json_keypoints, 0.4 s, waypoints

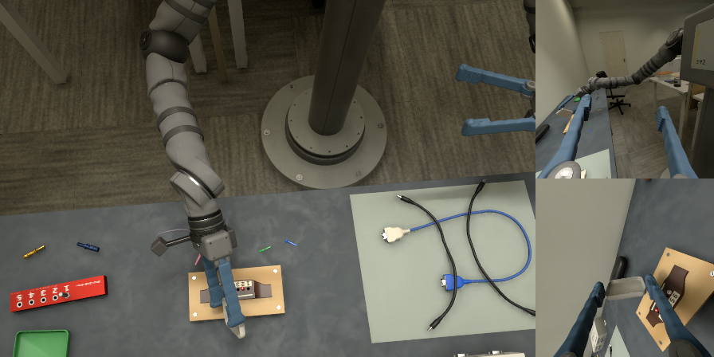R 765 -346 104, 84 14 -53, -42 -44 -79, 79. L 442 102 295, -20 -98 -7, -93 21 -29, 124. Camera 815 -258 1001, -33 0 -95, 5 100 -1
{"right": {"points": [664.9, -363.1, 167.4, 786.2, -324.2, 143.1, 744.7, -367.9, 65.1]}, "left": {"points": [465.3, 219.6, 303.0, 374.4, 117.4, 273.5, 508.7, 87.2, 315.7]}}

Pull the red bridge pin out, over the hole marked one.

{"right": {"points": [694.2, -367.3, 138.9, 802.8, -314.8, 96.4, 792.1, -395.7, 61.6]}, "left": {"points": [465.2, 219.9, 302.9, 374.4, 117.6, 273.5, 508.7, 87.5, 315.7]}}
